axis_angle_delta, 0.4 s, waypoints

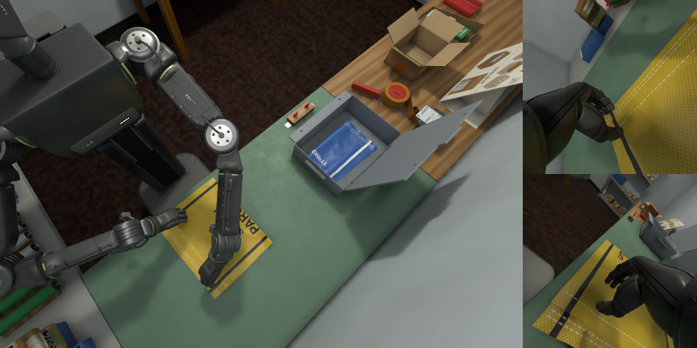R 360 -43 57, 0 -1 -100, 0 100 -1, 32, tips 13 17 104, 18 61 105, 4 61 105, -11 62 102, -23 64 91. L 592 -45 56, 18 -1 -98, 0 100 -1, 32, tips 12 -17 105, 17 -61 106, 3 -62 105, -11 -62 103, -24 -64 91. Base. Camera 691 87 951, -26 23 -94, 67 74 -1

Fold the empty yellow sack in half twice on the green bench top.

right position: 0.2 -2.8 -0.4; rotation: 0.87 0.49 -0.05 0.5; gripper: 3.1; thumb: 0.0 0.0 0.0; index: 0.0 0.0 0.0; middle: 0.0 0.0 0.0; ring: 0.0 0.0 0.0
left position: -0.2 -2.8 -0.2; rotation: 0.85 -0.52 -0.01 0.6; gripper: 3.2; index: 0.0 0.0 0.0; middle: 0.0 0.0 0.0; ring: 0.0 0.0 0.0; little: 0.0 0.0 0.0
base: 0.0 0.0 0.0
